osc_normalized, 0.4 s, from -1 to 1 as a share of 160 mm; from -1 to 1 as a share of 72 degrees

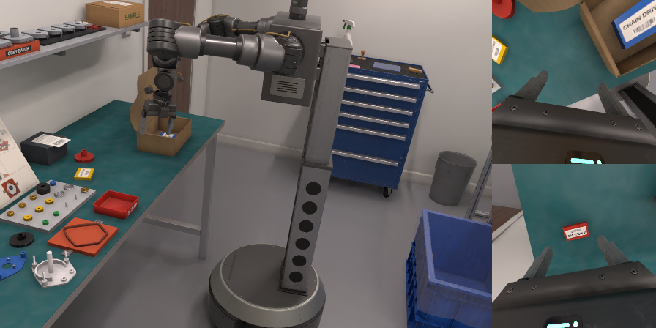R 664 -286 85, 20 6 -98, -27 96 0, 86. L 509 200 129, 15 3 -99, -75 -65 -13, 96. Base. Camera 21 1706 791, 8 -90 -44, -98 -14 11

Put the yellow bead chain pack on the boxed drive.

[0.000, 0.000, 0.000, 0.000, 0.000, 0.000, -0.57, 0.403, 0.573, -0.018, -0.069, -0.099, 0.402, -0.74, 0.000, 0.000, 0.000]
